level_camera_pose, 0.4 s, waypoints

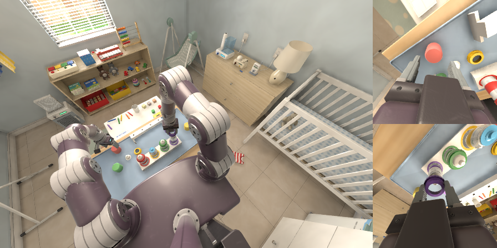R -96 742 398, 0 100 0, -99 0 -14, 47. L -536 840 335, 0 100 0, 100 0 -7, 72. Base. Camera 945, 0 85 53, 100 0 0
R476685349500600500401500486047 L366710334500600500600500493072 B500500500

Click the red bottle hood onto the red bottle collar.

R476685349500600500401500487037 L365712334499600501600501497072
